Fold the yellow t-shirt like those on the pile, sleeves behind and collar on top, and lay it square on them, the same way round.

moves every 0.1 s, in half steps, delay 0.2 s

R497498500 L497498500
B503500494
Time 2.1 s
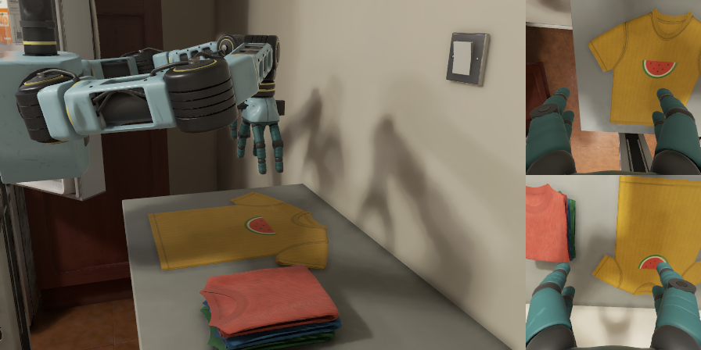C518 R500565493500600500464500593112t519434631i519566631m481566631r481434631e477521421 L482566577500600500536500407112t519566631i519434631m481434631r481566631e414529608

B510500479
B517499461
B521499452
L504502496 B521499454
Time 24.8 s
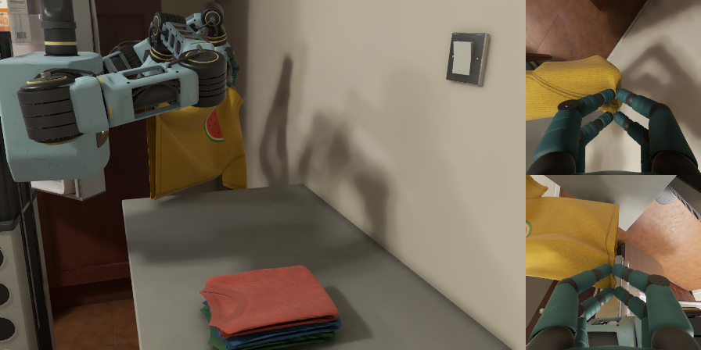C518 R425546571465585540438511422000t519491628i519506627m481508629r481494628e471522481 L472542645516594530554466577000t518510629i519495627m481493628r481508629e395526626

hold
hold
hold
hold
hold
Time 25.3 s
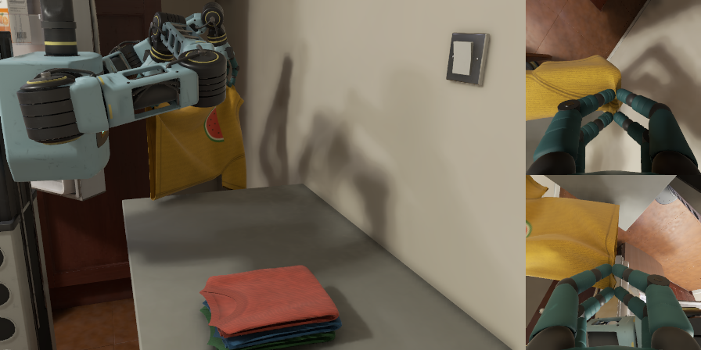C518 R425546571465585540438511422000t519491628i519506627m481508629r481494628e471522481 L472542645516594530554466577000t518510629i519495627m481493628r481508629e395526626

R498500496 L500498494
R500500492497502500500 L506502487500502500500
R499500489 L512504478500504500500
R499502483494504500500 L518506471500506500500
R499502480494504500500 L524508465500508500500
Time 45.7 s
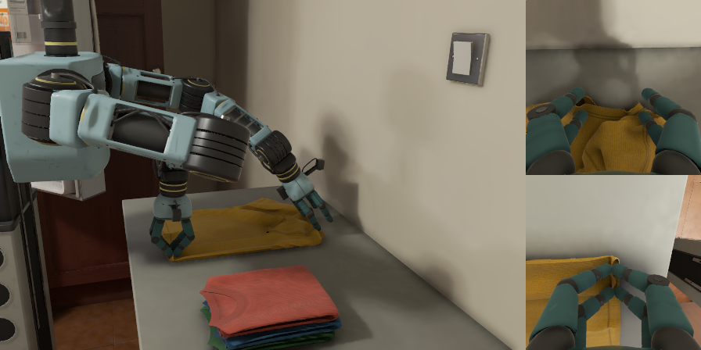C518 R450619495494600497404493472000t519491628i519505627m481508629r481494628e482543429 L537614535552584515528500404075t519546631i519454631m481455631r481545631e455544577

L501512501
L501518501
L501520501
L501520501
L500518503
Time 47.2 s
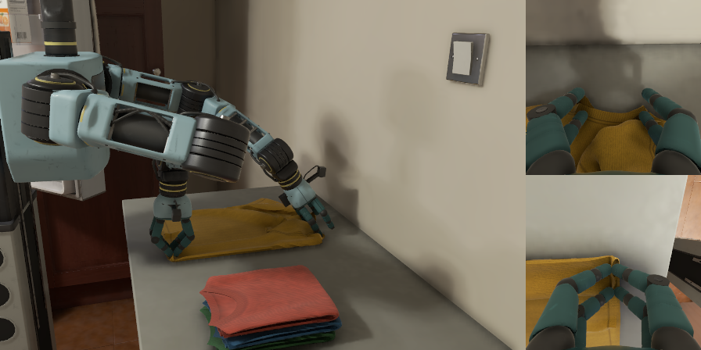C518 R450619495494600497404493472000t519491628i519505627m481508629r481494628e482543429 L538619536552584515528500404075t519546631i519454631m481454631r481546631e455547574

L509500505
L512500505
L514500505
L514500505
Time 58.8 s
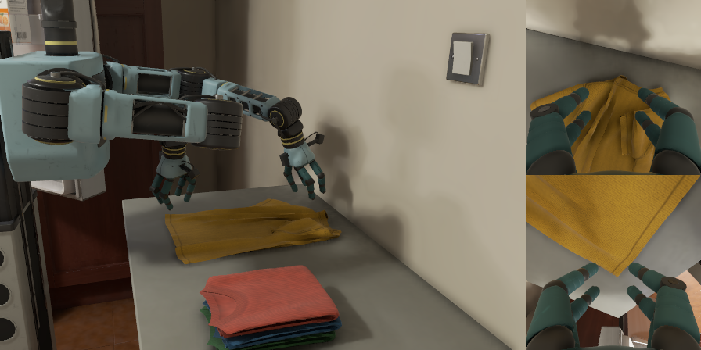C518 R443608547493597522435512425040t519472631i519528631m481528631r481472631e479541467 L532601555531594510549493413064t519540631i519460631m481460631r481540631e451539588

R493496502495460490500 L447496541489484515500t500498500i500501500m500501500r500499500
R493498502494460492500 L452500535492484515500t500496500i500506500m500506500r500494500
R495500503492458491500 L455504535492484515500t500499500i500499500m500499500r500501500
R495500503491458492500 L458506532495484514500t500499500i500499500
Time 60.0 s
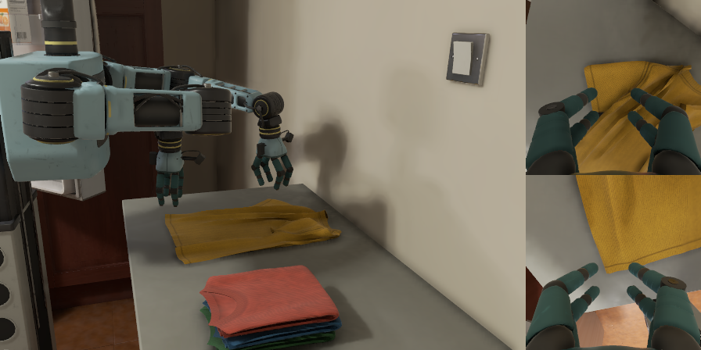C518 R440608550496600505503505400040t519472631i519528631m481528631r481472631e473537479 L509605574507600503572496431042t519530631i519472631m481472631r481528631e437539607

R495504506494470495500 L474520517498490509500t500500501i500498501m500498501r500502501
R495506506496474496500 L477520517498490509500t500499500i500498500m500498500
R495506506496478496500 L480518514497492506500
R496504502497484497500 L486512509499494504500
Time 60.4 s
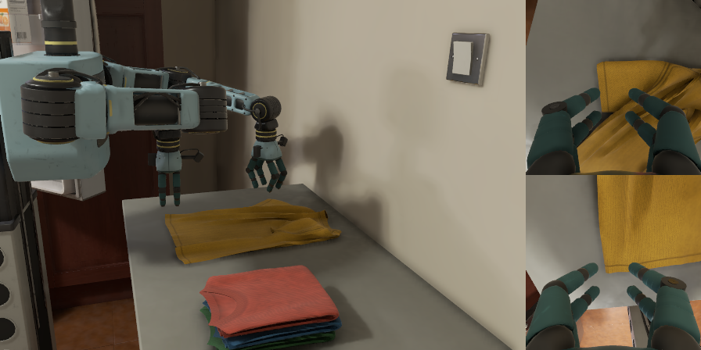C518 R440609551499600501520502402040t519472631i519528631m481528631r481472631e471537482 L505608577503600501576499435037t519528631i519474631m481474631r481526631e436540608

R497500500 Lr500501500
hold
hold
hold
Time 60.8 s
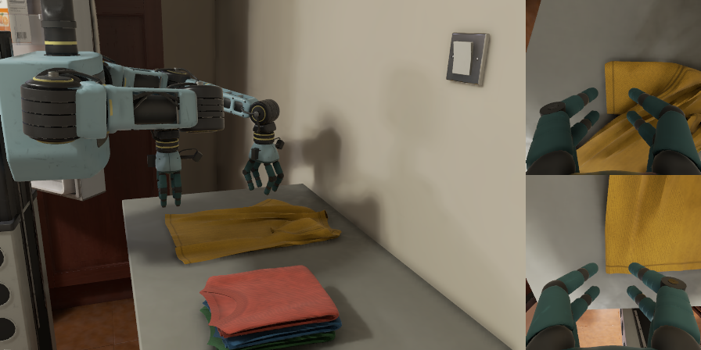C518 R439610552500600499528499404040t519472631i519528631m481528631r481472631e469537484 L503610578500600500578500438040t519528631i519472631m481472631r481528631e434541609

hold
hold
R498500496
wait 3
R504506498 L497504497
R508514500 L499510499
R511522499 L499516499
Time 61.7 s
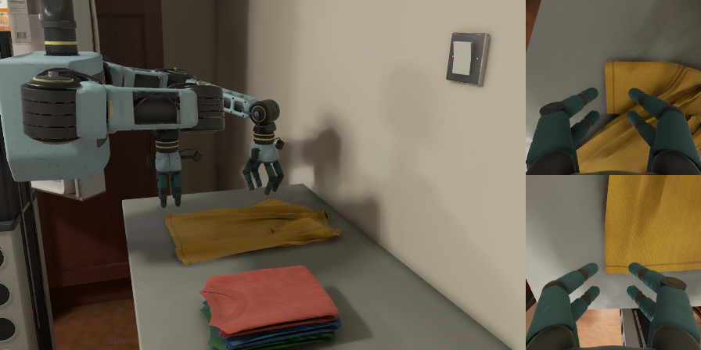C518 R439610552500600499528500404040t519472631i519528631m481528631r481472631e469537484 L503610578500600500578500438040t519528631i519472631m481472631r481528631e434541609

R511526499 L500520497
R511528499 L500524497
R510528501 L500524497
R507526501 L500526497
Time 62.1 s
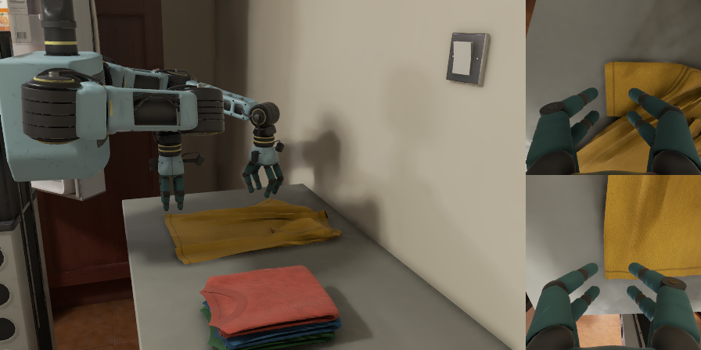C518 R441613552500600499528499404040t519472631i519528631m481528631r481472631e469539484 L503612578500600500578500438040t519528631i519472631m481472631r481528631e434542609

R506524500 L500526497
R503522500 L501526496
R500520500 L501522496
R499518499 L500520497
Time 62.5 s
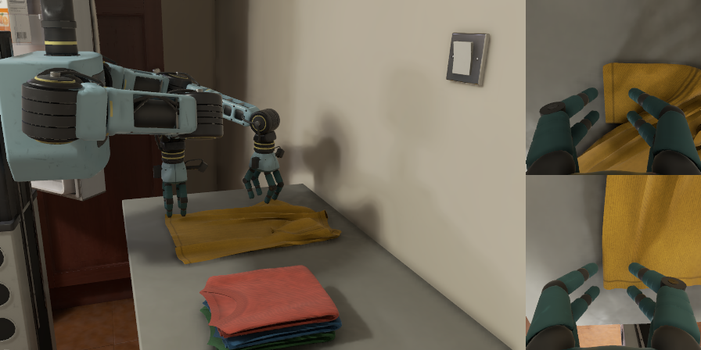C518 R443618553500600499528499404040t519472631i519528631m481528631r481472631e469542484 L503618578500600500578500438040t519528631i519472631m481472631r481528631e435545607

R500514497 L499516499
L499512499
Rt500501500i500499500m500499500r500501500 Li500501500m500501500r500498500
Rt500505499i500493499m500493499r500506499 L500504497500500500500t500494499i500510498m500509498r500490498
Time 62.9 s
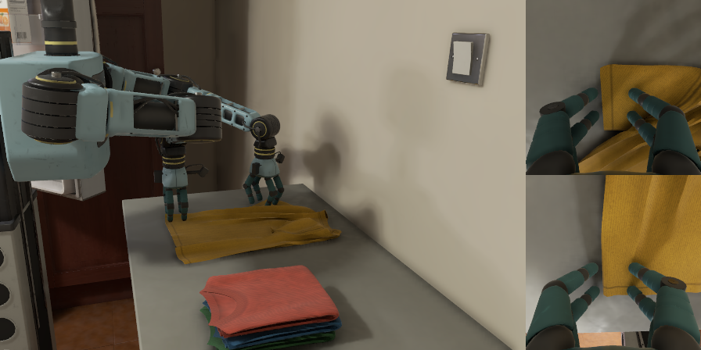C518 R443621553500600499528499404039t519472631i519528631m481527631r481472631e468543485 L504621578500600500578500438040t519528631i519472631m481472631r481528631e436546607

R500502497t500504500i500497500m500497500r500504500 Lt500488497i500519495m500519495r500480495
R500502494t500507499i500489498m500490498r500510498 L501502496t500480493i500530488m500530488r500469488
Rt500502501i500497501m500498501r500503501 Lt500478492i500531486m500531486r500469485
R500502494t500506498i500491498m500491498r500509498 L501498496t500486495i500519492m500519492r500481491
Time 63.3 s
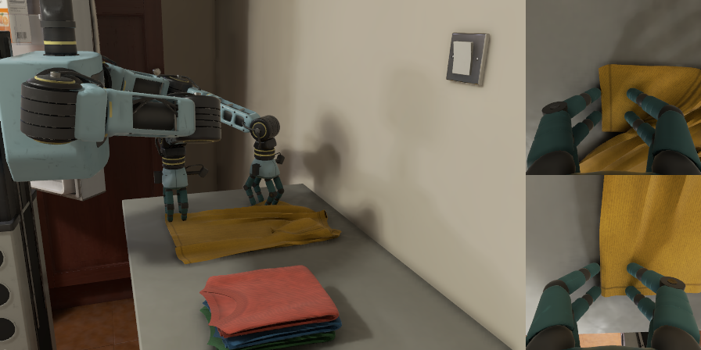C518 R443621553500600499528499404033t519476631i519525631m481524630r481475630e468543485 L504621578500600500578500438028t519523630i519479630m481478630r481521630e436546607

Rt500512496i500482494m500482494r500517494 L501498496t500493499i500508498m500511497r500489496
R500502494t500519492i500473488m500472488r500527488 L501498496t500497500i500503500m500506499r500494499
Rt500518493i500474488m500474488r500525488 L501498496t500507504i500487506m500489505r500511505
R500500494t500511496i500484493m500483492r500517492 L501498496t500509505i500484507m500487506r500513506
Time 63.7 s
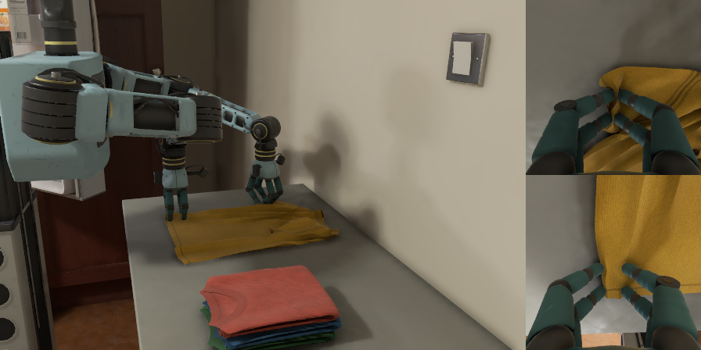C518 R443621552500600499528499404018t519482629i519516629m481516629r481484629e468543484 L504622578500600500578500438001t519511627i519494625m481492626r481508626e436546606

R500498494t500509498i500488495m500485494r500515494 L501498496i500489505m500491504r500509504
L501500496t500500501i500503500m500503500r500497500
R501500496t500512495i500484492m500482491r500518491 Lt500492497i500516495m500515495r500486495
R501500496t500514494i500481490m500479489r500521489 L503504497t500485493i500526488m500525488r500476488
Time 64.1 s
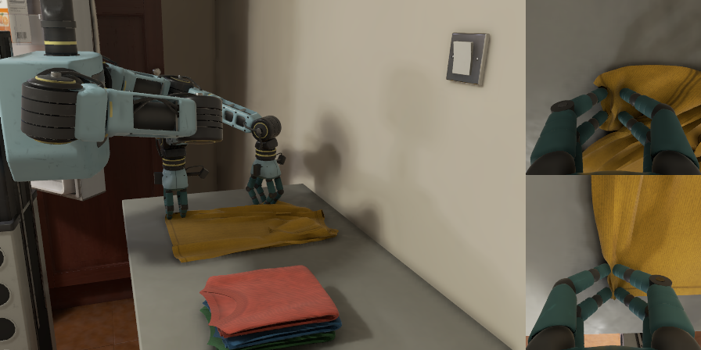C518 R443622551500600499528499404001t519490628i519506626m481508627r481491627e469543484 L505621577500600500578500438018t519517631i519483631m481483631r481516631e436546606

R501500493t500515493i500479488m500477487r500523487 L501502496t500481491i500529484m500529484r500472484
Rt500516492i500478487m500475485r500525486 L501500496t500484492m500526485r500475485
R500500494t500517492i500477486r500525485 Lt500484492i500524485m500526484r500474484
R500500494r500526485 L501500496t500483492m500526484
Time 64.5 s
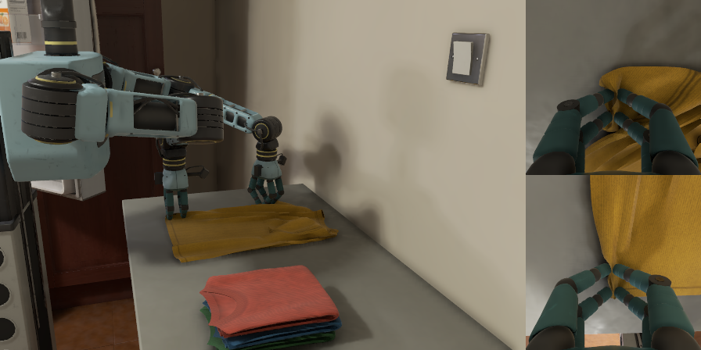C518 R444621551500600500528500404000t519490628i519507627m481508628r481491628e469543483 L505622577500600500578500438001t519511629i519494628m481492628r481508628e437546605

L501500496i500525484r500473483
Rt500517491i500476485m500474484 Lm500527483
R500500497r500526484 Lt500483491
L500500497
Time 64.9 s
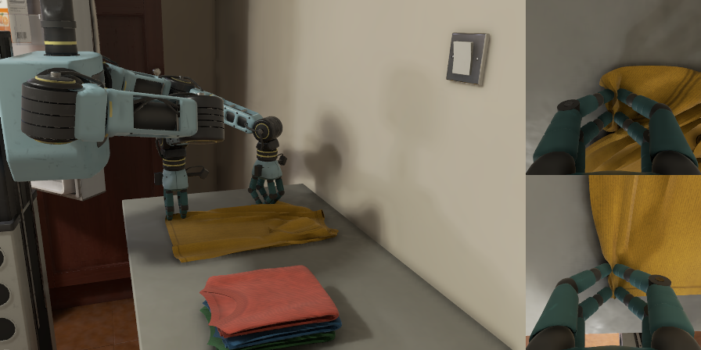C518 R444621550500600500528500404000t519491629i519507627m481508628r481491628e470542483 L506622577500600500578500438000t519510629i519494628m481492629r481508628e437546605

R500500497
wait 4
R499498499 L497496500
R497494500 L495492503
R497490500 L492486506
R496488502 L489482506
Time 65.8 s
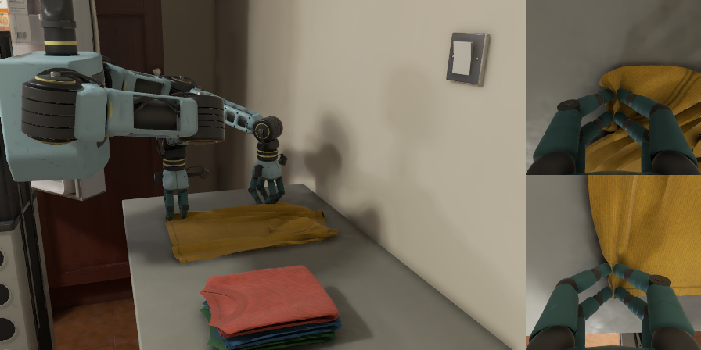C518 R444621550500600499528500404000t519491629i519507627m481509628r481492628e470542483 L506621577500600500578500438000t519510629i519494628m481492629r481508628e437546605

R494484500 L488478508
R494484500 L486476509
R494482500 L486474509e491482513
R496482502 L488472511
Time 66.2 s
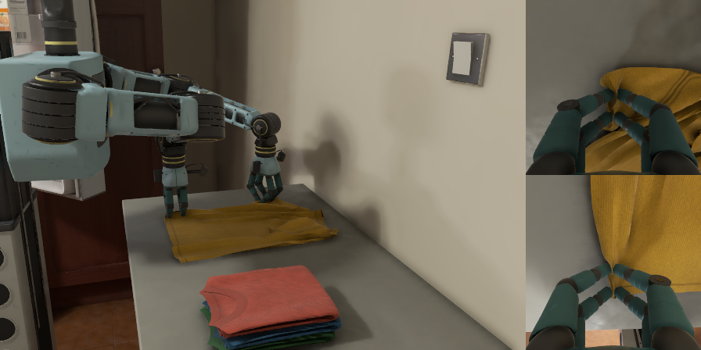C518 R443619551500600500528500404000t519491629i519507627m481509628r481492628e470541483 L504618578500600500578500437000t519510629i519494628m481492629r481508628e435545607

R495480503 L488470511500502500500
R495480503 L485470511500504500500
R496480502 L485468511500506500500
R496480502 L486466509500508500500
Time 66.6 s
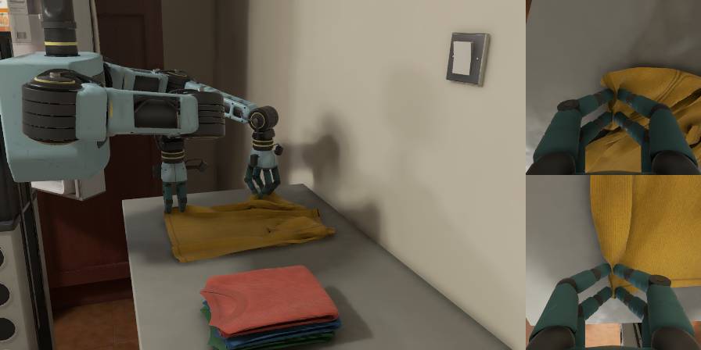C518 R443616551500600499528500404000t519491629i519507627m481509628r481492628e470540483 L502614580500600500578500437000t519510629i519494628m481492629r481508628e434542609

R497482500 L488466508
R496482499 L488468508500506500500
R496484499 L489470506500506500500
R497486500 L492474506
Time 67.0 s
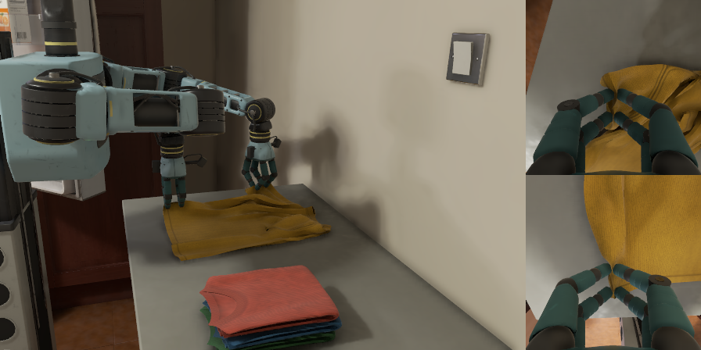C518 R442613552500600499528500404000t519491629i519507627m481509628r481492628e470539483 L500608582501600500575500434000t519510629i519494628m481492629r481508628e431540612

R497490500 L495482503
L496490502
hold
hold
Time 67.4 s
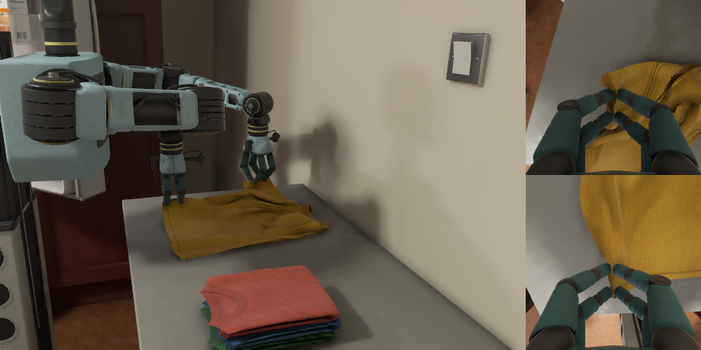C518 R442611552500600500528500404000t519491629i519507627m481509628r481492628e470538484 L499605583501600500574500432000t519510629i519494628m481492629r481508628e429539613

hold
hold
hold
L498498496
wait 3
R500494494 L501492493500504500500
R502490491 L502484489500508500500
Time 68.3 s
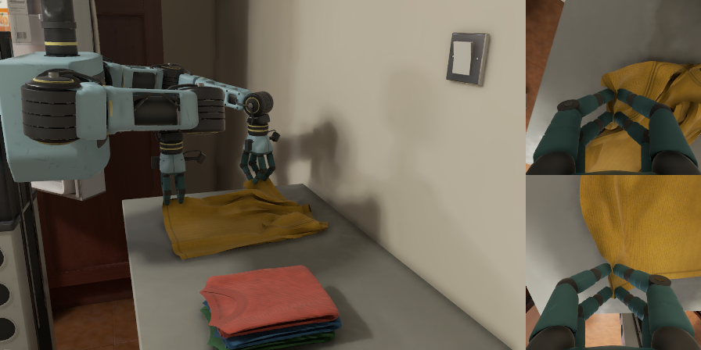C518 R442611552500600499528500404000t519491629i519507627m481509628r481492628e470538484 L499605583500600500574500432000t519510629i519494628m481492629r481508628e429538614

R504488487 L506478484500510500500
R503486484 L506476481501512501500
R503486484 L507476480501512501500
R505484483 L507476477500514500500
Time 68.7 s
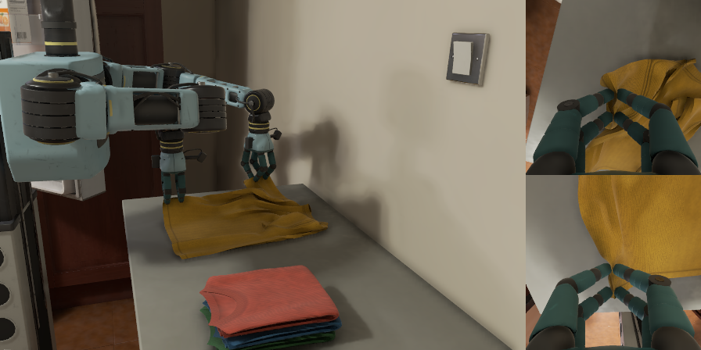C518 R442610551500600500528500404000t519491629i519507627m481509628r481492628e471537483 L500603582500600500571500429000t519510629i519494628m481492629r481508628e430538613

R505484483 L509476475500514500500
R505486480 L508478473500514500500
R506488478 L511480470500516500500
R507490477 L511482467500518500500
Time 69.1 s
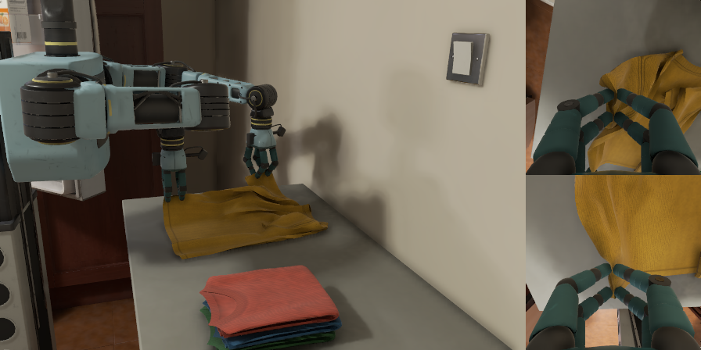C518 R443607549500600500528500404000t519491629i519507627m481509628r481492628e472536480 L501599578500600500565500424000t519510629i519494628m481492629r481508628e432537611

R509492475 L512486465500518500500
R507494474 L512492465500518500500
R508496473500498500500 L515496462500522500500
R510498471 L516498461499524499500
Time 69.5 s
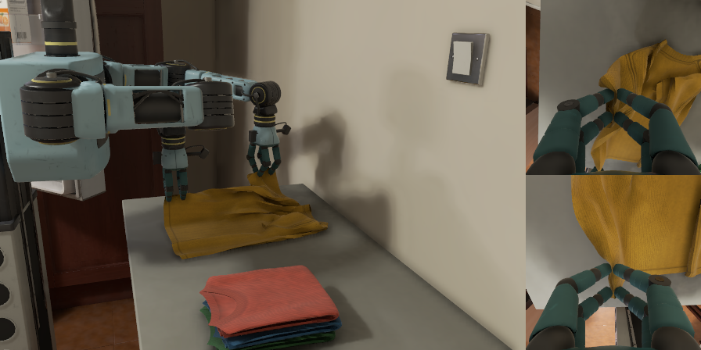C518 R445606544500600500528500404000t519491629i519507627m481509628r481492628e475534476 L504596572500600500556500417000t519510629i519494628m481492629r481508628e436536608

R511500470500496500500 L517500457499526499500
R511502467500496500500 L519504455500526500500
R512502465500496500500 L519506452501528499500
R512504465500496500500 L519506452501528499500
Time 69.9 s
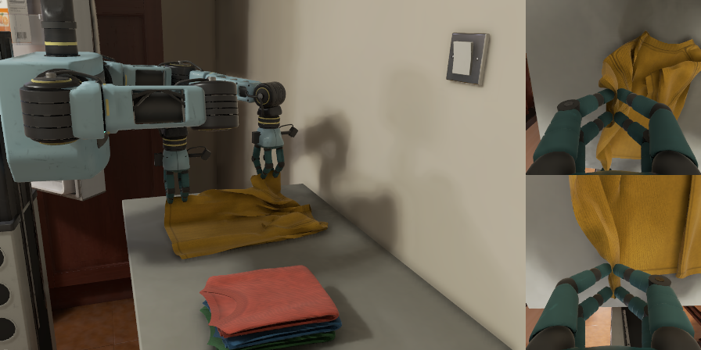C518 R447606540500600500530500404000t519491629i519507627m481509628r481492628e477534473 L506596566500600499545500411000t519510629i519494628m481492629r481508628e439536605

R511504467500496500500 L517506454500528497500
R510504468500496500500 L516508455500526500500
R510504471499496499500 L516510458500524500500
R510506474 L515512460500522500500
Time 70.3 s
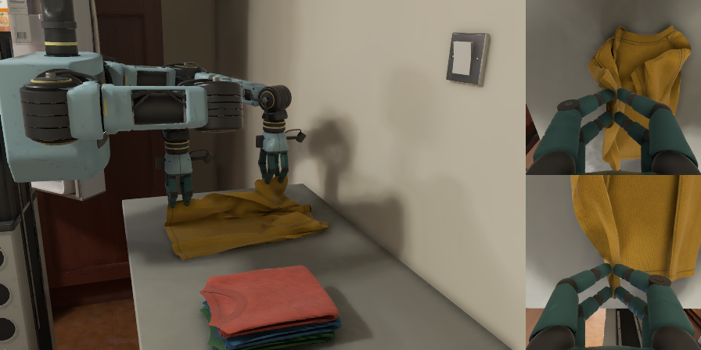C518 R449606535500600500532500405000t519491629i519507627m481509628r481492628e479533468 L510598559500600500530500405000t519510629i519494628m481492629r481508628e444537600

R507510477500496500500 L513516461500520500500
R507512477 L512522465499518499500
R507514480 L511526467499516499500
R506516481500498500500 L511528470500516497500
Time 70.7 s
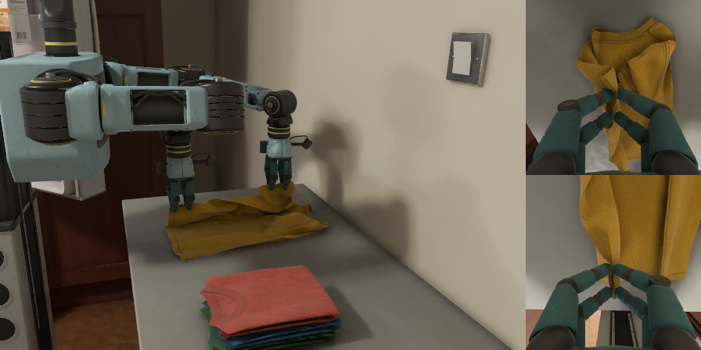C518 R450608531500600500534500406000t519491629i519507627m481509628r481492628e480533464 L512600552499600500518500402000t519510629i519494628m481492629r481508628e448538594

R505516483 L511530470501516499500
R505516483 L510530474501516499500
R505516486500498500500 L509532475500514500500
R504516487 L507530477500512500500
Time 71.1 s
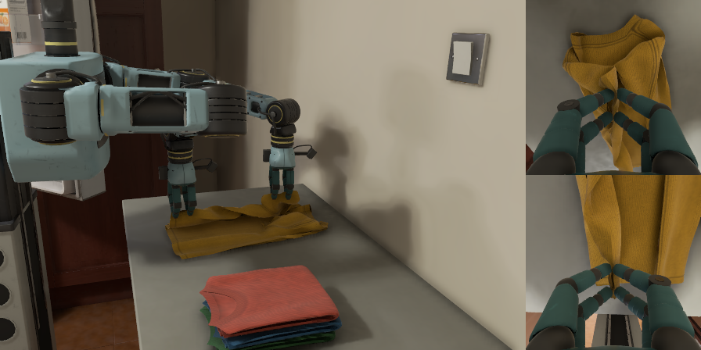C518 R452610528500600500535500406000t519491629i519507627m481509628r481492628e481534461 L515605547500600500508500400000t519510629i519494628m481492629r481508628e450540589

R502516489500498500500 L506528481500512500500
R501514490 L505524483499510499500
R501510493 L502516489
L501508493
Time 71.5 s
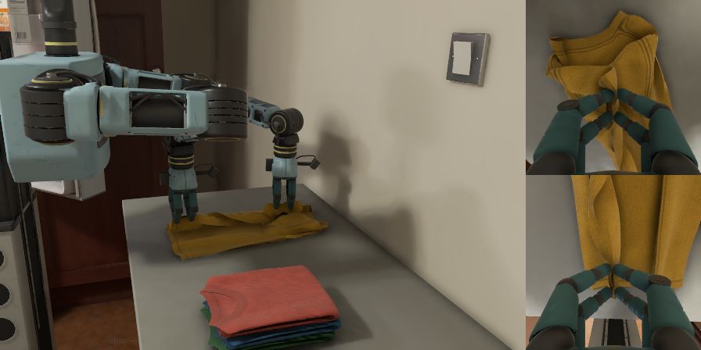C518 R453613526500600500536500407000t519491629i519507627m481509628r481492628e482535459 L516611544499600500501500400000t519510629i519494628m481492629r481508628e452543584

L498502496501502499500
hold
hold
L497498500500500500500
